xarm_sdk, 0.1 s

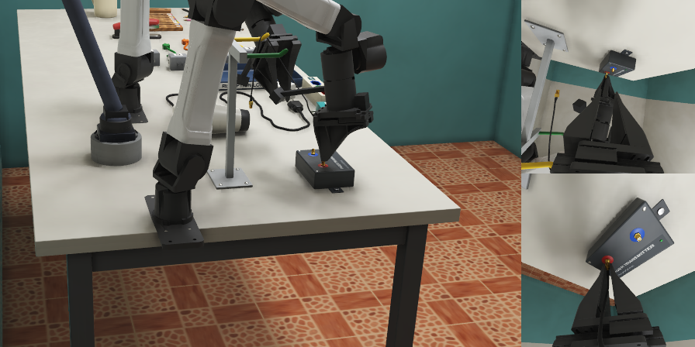R 367 -196 58, 14 -14 -98, 60 80 -3, 8. L 328 -27 121, 16 -79 -59, 98 21 0, 23. Camera -180 -1631 634, 26 89 -38, 96 -27 4
right.set_servo_cartesian([367.4, -195.7, 58.3, -178.5, 11.5, 143.8])
right.set_gripper_position(89)
left.set_servo_cartesian([328.2, -26.7, 121.0, -179.5, 54.2, 102.3])
left.set_gripper_position(260)

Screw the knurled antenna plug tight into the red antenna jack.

right.set_servo_cartesian([367.4, -195.8, 58.3, -178.6, 11.4, 142.0])
right.set_gripper_position(50)
left.set_servo_cartesian([328.3, -26.9, 121.1, -179.5, 54.3, 102.3])
